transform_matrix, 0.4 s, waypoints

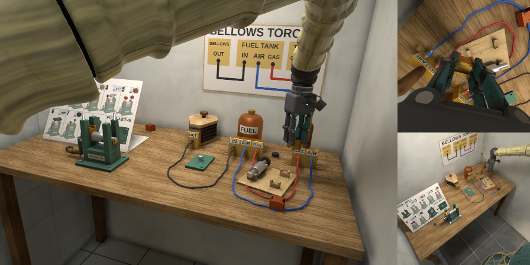R 866 -597 150, 1 -1 -100, -53 85 -1, 31. Base. Camera -70 -508 474, 91 23 -34, 26 -97 3
matrix: -0.849 -0.528 0.005 0.866 -0.528 0.849 -0.009 -0.597 0.000 -0.010 -1.000 0.150; gripper: 0.031
base: 0.000 0.000 0.000

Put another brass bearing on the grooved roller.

matrix: -0.490 -0.872 -0.001 0.849 -0.872 0.490 0.000 -0.485 0.000 0.001 -1.000 0.192; gripper: 0.021
